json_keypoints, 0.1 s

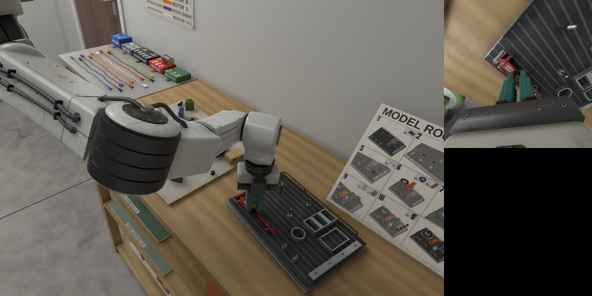R 712 -318 54, -1 -1 -100, 74 -67 0, 13. Base. Camera 270 -661 649, 55 58 -60, 74 -67 3
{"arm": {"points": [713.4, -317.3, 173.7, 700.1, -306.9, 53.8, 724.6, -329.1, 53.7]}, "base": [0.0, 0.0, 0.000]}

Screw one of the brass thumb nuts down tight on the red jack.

{"arm": {"points": [712.3, -316.4, 173.4, 696.2, -299.2, 53.3, 728.3, -334.9, 53.5]}}
